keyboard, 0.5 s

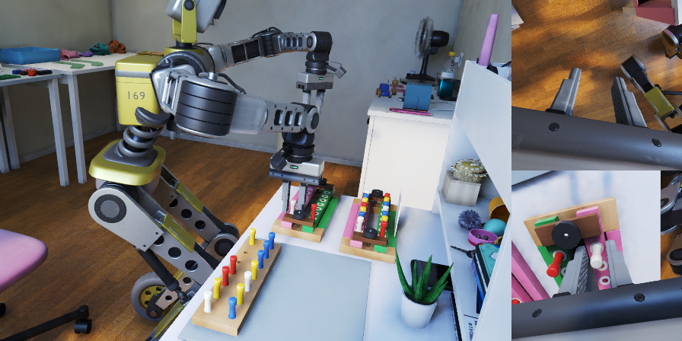R 107 401 844, 0 100 0, -93 0 36, 23. L 190 266 1260, 0 100 0, -81 0 -58, 39. Base. Camera 448, 2 35 94, 100 -5 0

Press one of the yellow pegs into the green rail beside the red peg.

R> a22 r45 s29
